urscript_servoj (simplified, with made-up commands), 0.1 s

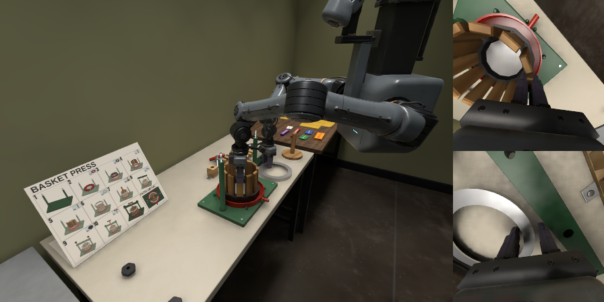R joints 95 51 -123 118 -62 -11 -56, 378 -261 13, 0 1 -100, 50 -87 0, 40. L joints 108 17 -118 89 -67 18 161, 528 99 144, 0 0 -100, 0 100 0, 11. Torso joints 351. Base. Camera 516 904 664, 7 -90 -44, -100 -7 -2
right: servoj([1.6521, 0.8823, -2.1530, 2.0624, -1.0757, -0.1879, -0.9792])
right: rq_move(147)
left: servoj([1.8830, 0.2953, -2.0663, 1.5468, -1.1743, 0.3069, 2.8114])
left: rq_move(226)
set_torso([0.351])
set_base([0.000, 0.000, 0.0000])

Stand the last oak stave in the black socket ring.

right: servoj([1.6532, 0.8803, -2.1527, 2.0628, -1.0785, -0.1882, -0.9763])
right: rq_move(249)
left: servoj([1.8807, 0.2965, -2.0672, 1.5510, -1.1709, 0.3002, 2.8141])
left: rq_move(191)
set_base([0.000, 0.000, 0.0003])
